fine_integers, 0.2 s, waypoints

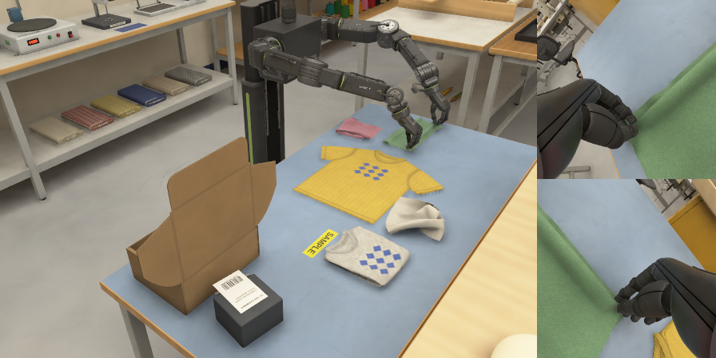R 699 -110 21, -8 -2 -100, 98 17 -8, 0, tips 10 39 104, 19 46 107, 2 39 106, -10 39 102, -23 40 91. L 701 119 21, -8 1 -100, -99 9 8, 0, tips 13 -36 103, 18 -48 105, 3 -46 104, -10 -41 102, -24 -44 92. Base. Camera 1308 -1591 882, -56 63 -55, 76 64 -4
69917,-10987,2094,-19874,-23662,1063,0,1038,3920,10443,1947,4597,10660,191,3910,10582,-1036,3854,10238,-2323,4006,9149,70074,11927,2112,20816,-22768,-992,0,1337,-3587,10299,1751,-4804,10523,338,-4597,10449,-1035,-4143,10205,-2361,-4390,9158,0,0,0

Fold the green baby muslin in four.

69914,-10997,2082,-19870,-23660,1063,0,1388,4820,9993,1697,3797,10310,341,3960,10382,-1086,4354,10288,-2423,4456,9249,70066,11933,2105,20812,-22772,-999,0,1387,-4137,10049,1751,-4354,10323,338,-4697,10399,-1085,-4643,10255,-2411,-4790,9208,18,-4,0
